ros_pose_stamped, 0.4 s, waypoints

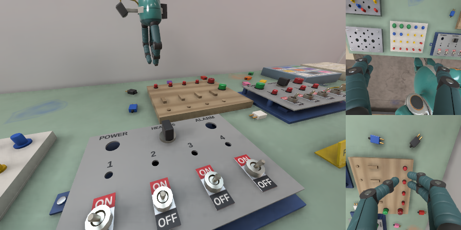R 613 -99 120, 1 -1 -100, 100 9 1, 17, tips 0 -18 146, 12 16 147, -12 16 147. L 305 315 392, 1 0 -100, 0 -100 0, 126, tips 0 75 145, 12 -74 147, -12 -74 147. Base. Head -18 33. Camera 192 -27 183, 80 -26 -54, -30 -95 0
right_pose: {position: {x: 0.6132, y: -0.0994, z: 0.1198}, orientation: {x: 0.673, y: 0.739, z: 0.000, w: 0.004}}
right_gripper: {position: 0.0167}
right_thumb: {thumb_x: 0.0000, thumb_y: -0.0177, thumb_z: 0.1457}
right_index: {index_x: 0.0115, index_y: 0.0162, index_z: 0.1466}
right_middle: {middle_x: -0.0115, middle_y: 0.0160, middle_z: 0.1466}
left_pose: {position: {x: 0.3049, y: 0.3147, z: 0.3915}, orientation: {x: -1.000, y: 0.001, z: -0.003, w: 0.001}}
left_gripper: {position: 0.1261}
left_thumb: {thumb_x: 0.0000, thumb_y: 0.0751, thumb_z: 0.1454}
left_index: {index_x: 0.0115, index_y: -0.0741, index_z: 0.1465}
left_middle: {middle_x: -0.0115, middle_y: -0.0741, middle_z: 0.1465}
base: {forward: 0.0000, left: 0.0000, turn_left: 0.000}
head: {pan: -0.309, tilt: 0.577}

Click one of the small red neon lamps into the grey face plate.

right_pose: {position: {x: 0.6152, y: -0.0997, z: 0.0942}, orientation: {x: 0.673, y: 0.739, z: -0.001, w: 0.004}}
right_gripper: {position: 0.0166}
right_thumb: {thumb_x: 0.0000, thumb_y: -0.0175, thumb_z: 0.1460}
right_index: {index_x: 0.0115, index_y: 0.0170, index_z: 0.1466}
right_middle: {middle_x: -0.0115, middle_y: 0.0164, middle_z: 0.1467}
left_pose: {position: {x: 0.3061, y: 0.3149, z: 0.3910}, orientation: {x: -1.000, y: 0.001, z: -0.002, w: 0.001}}
base: {forward: 0.0001, left: 0.0000, turn_left: 0.000}
head: {pan: -0.309, tilt: 0.574}
